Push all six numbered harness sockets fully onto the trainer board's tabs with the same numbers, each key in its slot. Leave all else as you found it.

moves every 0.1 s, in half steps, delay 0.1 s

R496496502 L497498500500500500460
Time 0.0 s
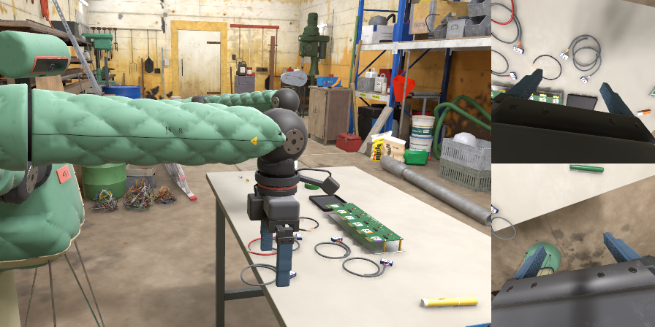C514 R513585404500600500516500401110e396519354 L530588572500600500484500599110e450550669

L503502493499494502460
L515508478499482504460
L526514464499468507460
L533520452497458510460
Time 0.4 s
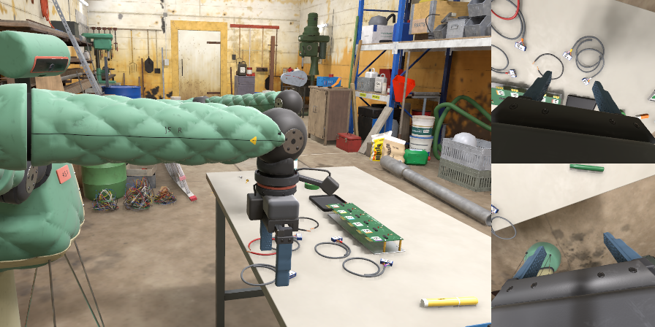C514 R512584404500600500516500401110e396519354 L533589568498600500475500597067e452550666

L538522446494450511476
L541524443493444512500e540524427
L539522444490440512500e534520432
L538520446490442510500
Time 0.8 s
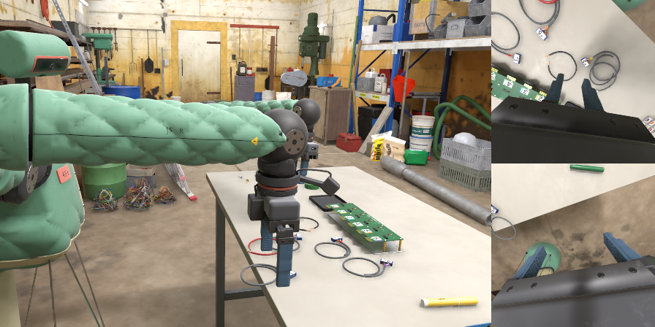C514 R513585404500600500516500401110e396519354 L542595556489599493440499580035e460554653

L538520446488440508500
L538518443487440507500
L540520447485440506500
L540522447486442504500e518530455
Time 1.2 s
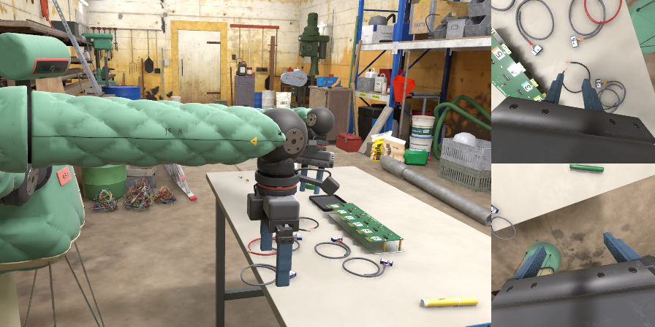C514 R513584404500600500516500401110e395520354 L550599544488597479411499546035e464558643

L541522449485442503500e515524458
Re517490508 L541522446484442500500
Re517488508 L544532448483440499500e513538464
L543536450484440497500
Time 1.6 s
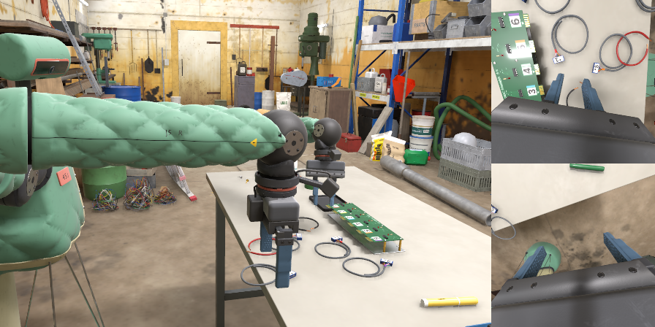C514 R513584404500600500516500401110e395520354 L560605532498594466400499504035e467563637

L534552461485446496500
L527554470487452494500
L515550484491464495500
L507544495495478496500
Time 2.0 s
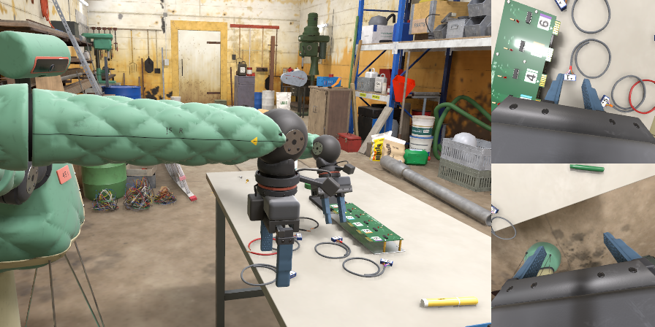C514 R513585404500600500516500401110e396518354 L567616524514590459406499467035e468570635

R497496500 L503524500497490497500
hold
hold
hold
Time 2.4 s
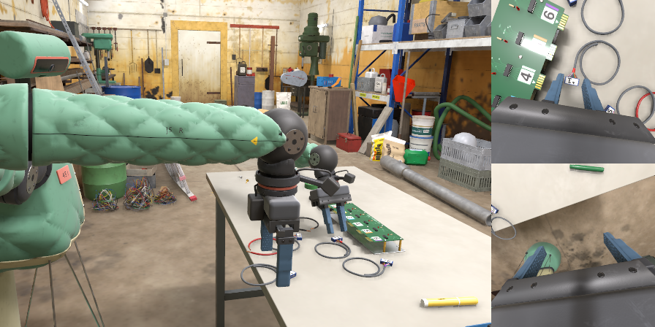C514 R513585404500600500516500401110e396518354 L568621523518589459408500460035e467574635

hold
L496496502
L495494503
hold
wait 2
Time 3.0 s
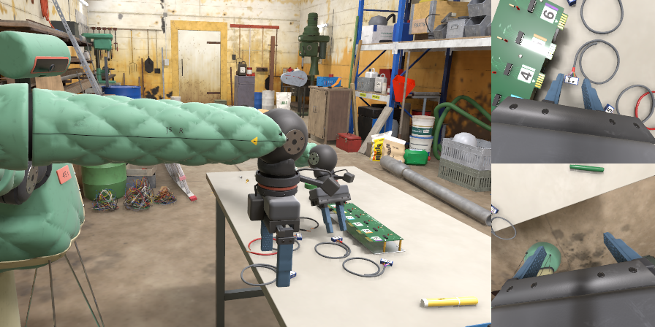C514 R513585404500600500516500401110e396518354 L568621524518589459408500460035e467574636

L498508499e504508483
L501518498e503514480
Re515498507 L500520500e505516481
L499518502
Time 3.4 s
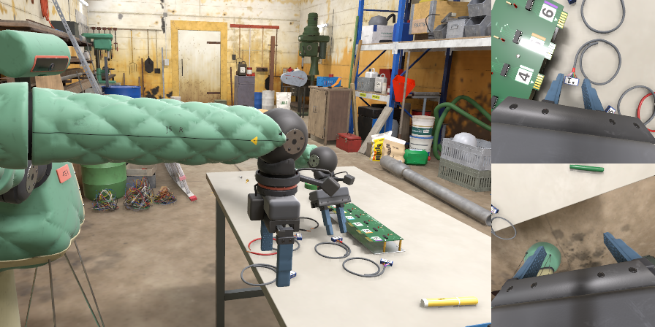C514 R513584404500600500516500401110e396518354 L568623523518589458408500460035e467574635

L499510502500500497500
L497500500
L496498502
hold
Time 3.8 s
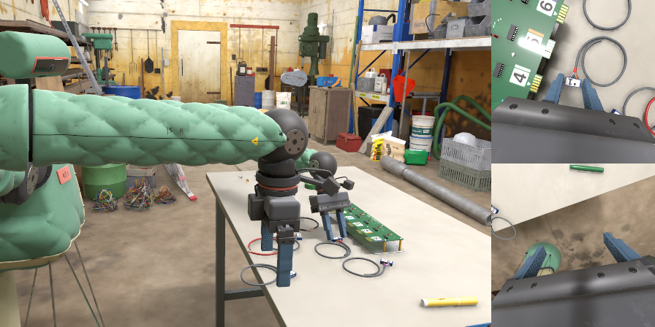C514 R513585404500600500516500401110e396519354 L568626523519589458408501460035e467575635

hold
L499498502500500500464
hold
L497496500
hold
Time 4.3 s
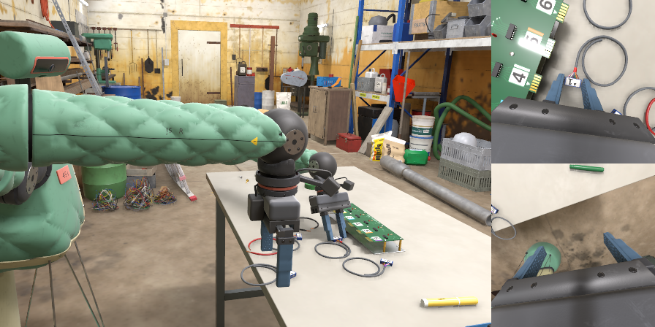C514 R513585404500600500516500401110e396519354 L568627523519589458408501460029e467576635

L497492500
L497474503
L497452503
L499424502
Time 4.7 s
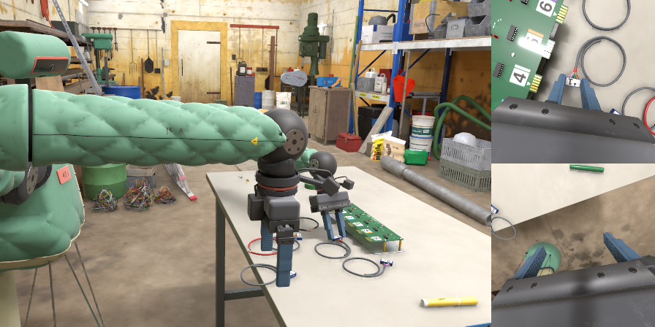C514 R513585404500600500516500401110e396519354 L568625523519589458408501460029e467575635

Re517492508 L497404500500504500500e509458479
L494390501500524500500e511458470
Re517492508 L492386501500548500500e514466454
L492400504499560502500e515472443
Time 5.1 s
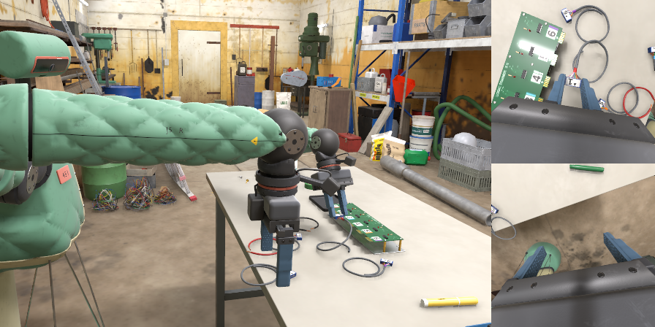C514 R513584404500600500516500401110e396518354 L568606523516589457405501467029e468566635

Re515496507 L494408511499564502500
L497414523500566500500
L501426537500564500500
L506450556502566501500
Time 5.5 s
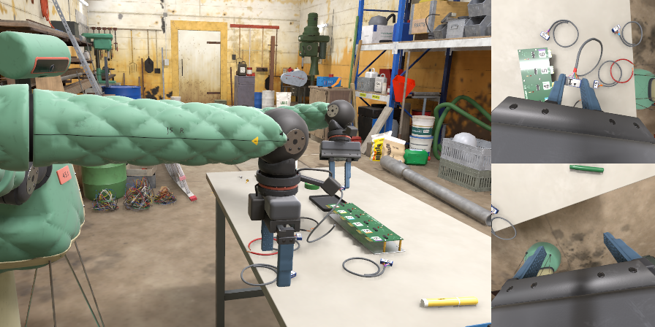C514 R513584404500600500516500401110e396518354 L567586525494589455401500514029e470557626

L510468567500564500500
L511490576501564498500
L509510582503566500500
L499532578503566500500
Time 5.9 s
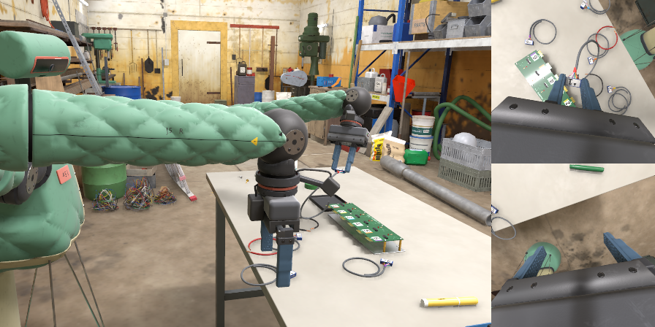C514 R513585404500600500516500401110e396519354 L570579539474589462419501558029e471553614

L490550577503566500500
L481568572503566500500e505522458
L472580560501560498500e503522484
Re515498507 L470594553501542498500e501536518
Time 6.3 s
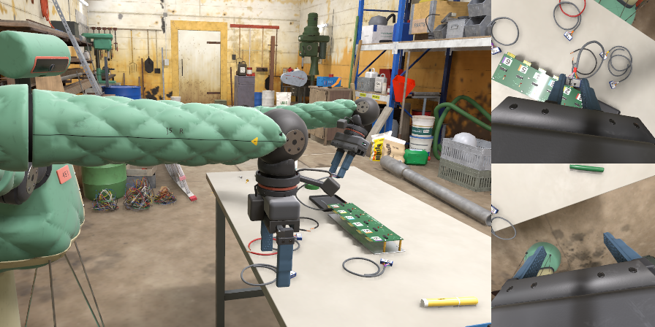C514 R513585404500600500516500401110e396518354 L569589554459589480456500590029e472555609

L469602552500522500500e497556539
Re518490507 L476590542500508500500e499554527
L487576533500502500500e501548506
L498548519
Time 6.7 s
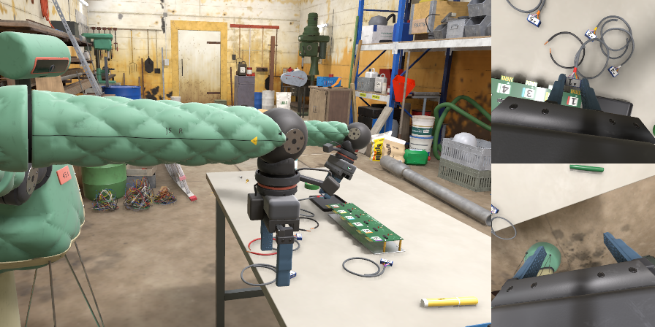C514 R513585404500600500516500401110e395519354 L564610565456589489476500597029e471563621

L504530514
L504512508
hold
hold
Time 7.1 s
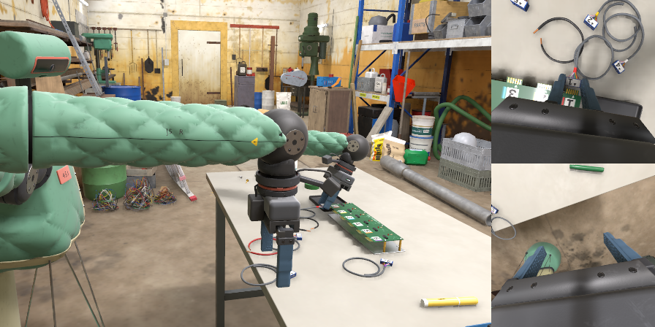C514 R513585403500600500516500401110e396519354 L565618568456589489476500597029e471567622

hold
L496498502
hold
hold
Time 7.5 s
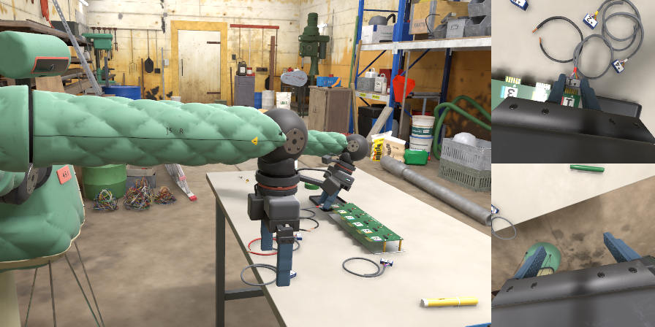C514 R513585404500600500516500401110e396519354 L565618568456589489476500597029e471567622

L496498499
hold
hold
hold
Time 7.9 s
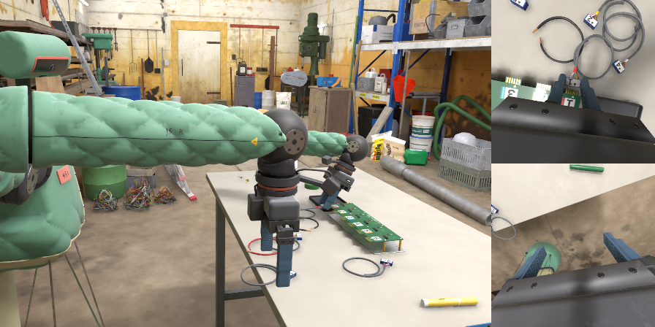C514 R513585404500600500516500401110e396519354 L565618568456589489476500597029e471568622

L499498504498502499500
L502500507497504500500
L505498507
L506498505
L509496505500500497500
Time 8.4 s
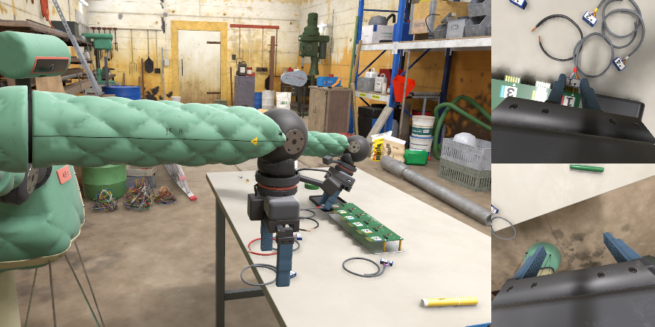C514 R513585404500600500516500401110e396519354 L566618569456589489478501597029e471568620

L512498504501500496500
L513498506
L515498507502500494500
hold
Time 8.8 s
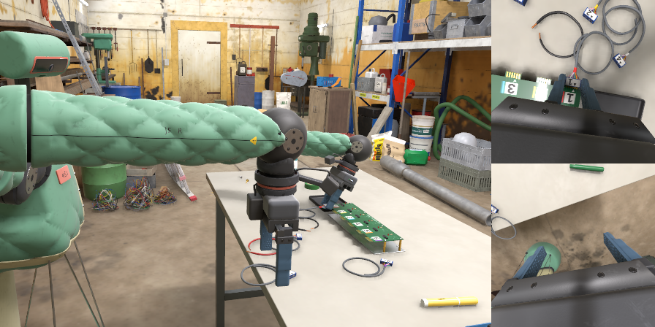C514 R513584404500600500516500401110e396519354 L568618569456589489478501598029e472568616

hold
L502498504500500497500
L496498502498500499500
L494498501
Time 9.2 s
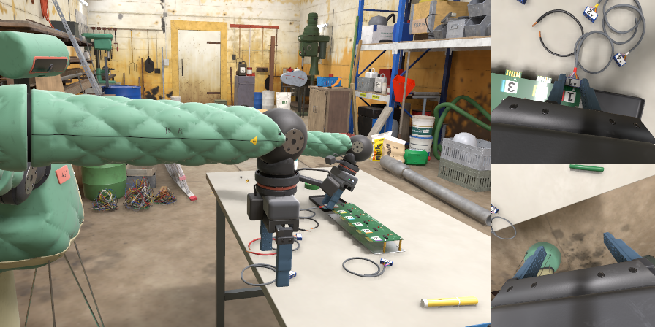C514 R513585403500600500516500401110e396519354 L568618569456589489478501597029e472568616

hold
hold
hold
hold
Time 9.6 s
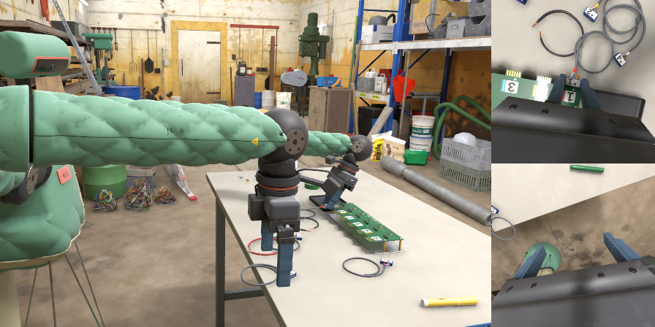C514 R513585404500600500516500401110e396519354 L568618569456589489478501597029e472568617

L494498501500500500510
L494498501500500500506
hold
hold
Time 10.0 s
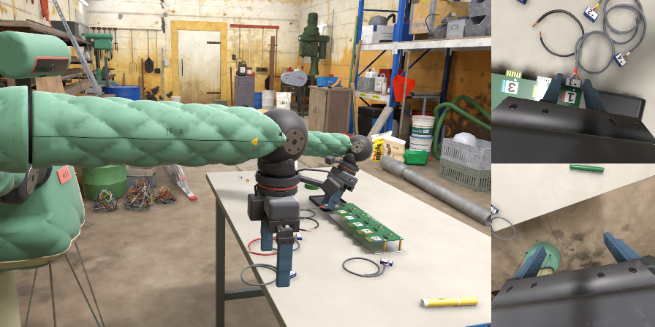C514 R513585403500600500516500401110e396519354 L568619569456589489478501597038e472568617

L496494502
L496482502
L495468503500502497500
L487458513503510487500
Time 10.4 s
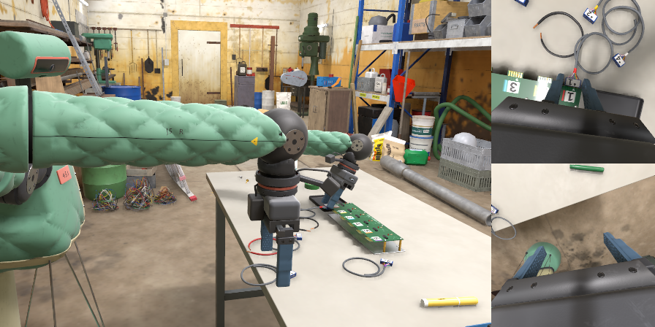C514 R513585404500600500516500401110e396519354 L568616569456589489478501597035e472567618

L478454524506518474500e483468566
L467466535504524463500e475470601
L457480540503528458500e460478617
R496496502 L453490542501530457500e454494617
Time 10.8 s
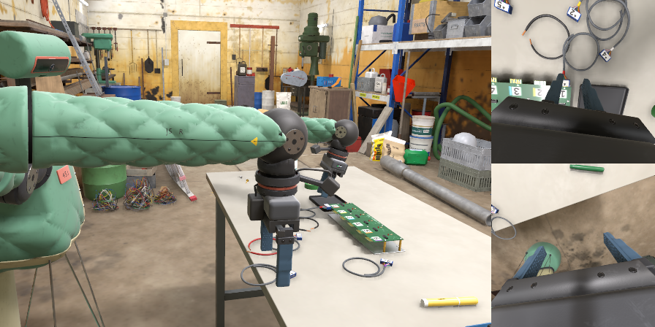C514 R513584404500600500516500401110e396519354 L563609574475597497492501600035e467560635

L453498542499532453500e447506617
L457498537496532453500e444510609
L455504541494534454500e435520610
R497496500 L456510536489534453500e429528605
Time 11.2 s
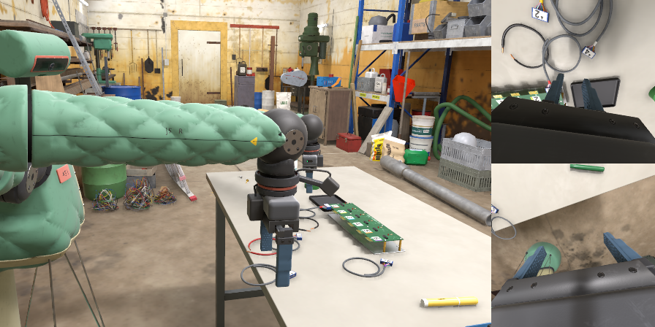C514 R513585404500600500516500401110e396519354 L554609583509600498516500599035e455559663

Re515494510 L457522535487532456500
Re517488508 L466532526487528462500e435554578
Re517484508 L475536518486524466500e444558560
L482550509489518476500e462556538
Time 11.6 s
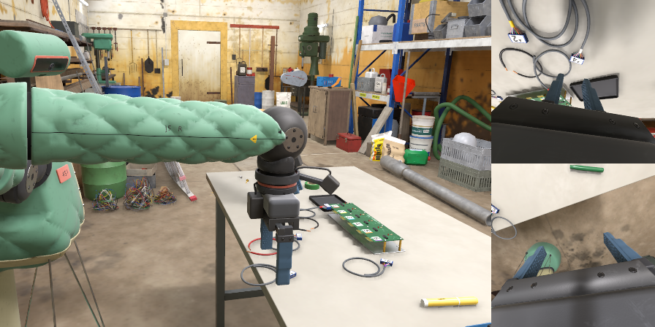C514 R513584404500600500516500401110e396519354 L546614589538591485538500592035e438565686

L495538503493510487500
L497522500497504495500
hold
L496498502
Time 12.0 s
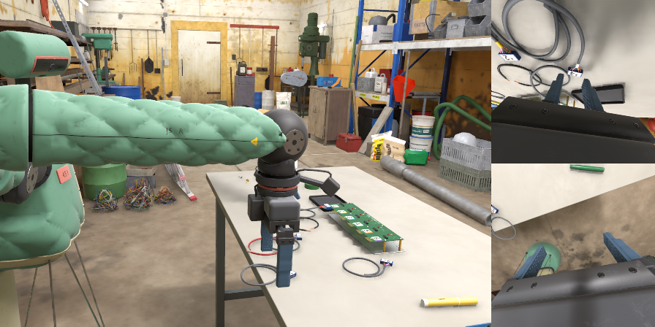C514 R513585404500600500516500401110e396519354 L545621590545587478544500590035e432572692

hold
L499498502
L500506503
L502516504500502500500
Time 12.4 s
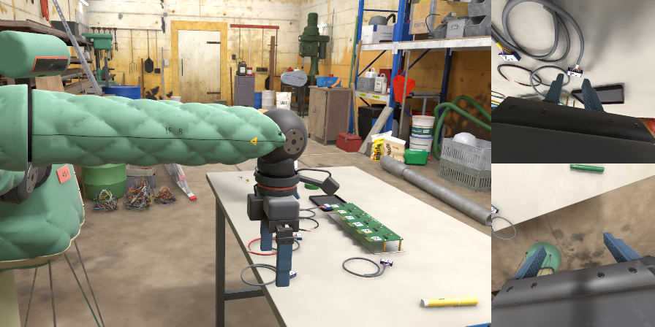C514 R513585404500600500516500401110e396519354 L545622590545587478544500590035e432573692

L502520504
L500516503
L499510502
L497506500
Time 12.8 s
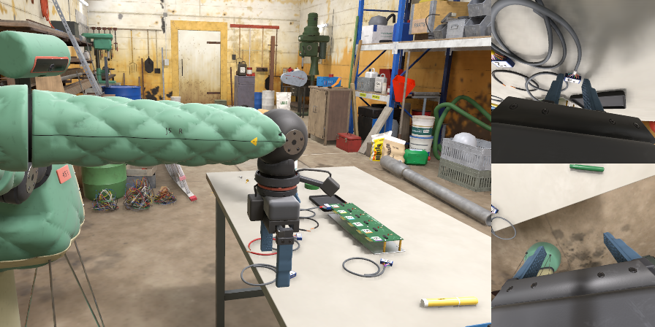C514 R513585404500600500516500401110e396519354 L546626590544587478545500589035e432575692

hold
hold
hold
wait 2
L497496503
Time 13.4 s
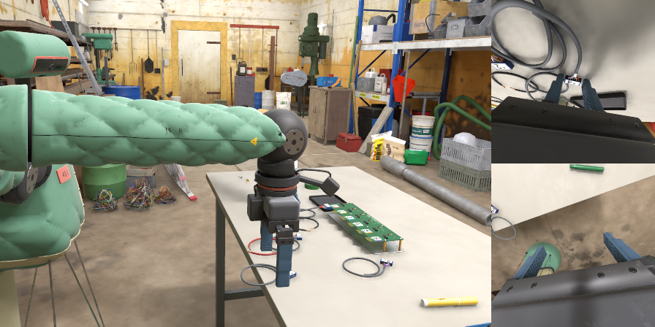C514 R513585404500600500516500401110e396519354 L546627590544587478545500589035e432575692

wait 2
L499498502
hold
L499498502498500499465
hold
